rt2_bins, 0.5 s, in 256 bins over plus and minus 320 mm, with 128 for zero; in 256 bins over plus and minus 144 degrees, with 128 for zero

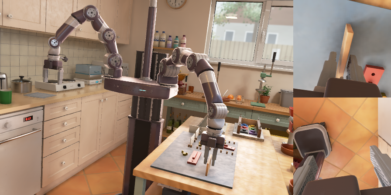R 323 -432 263, 0 0 -100, 0 -100 0, 94. L 439 522 52, 0 0 -100, 1 -100 0, 22. Base. Camera 1507 602 486, -92 -34 -18, -36 93 10

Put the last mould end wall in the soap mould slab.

0 128 128 128 128 128 128 0 128 127 129 128 128 128 196 128 128 128
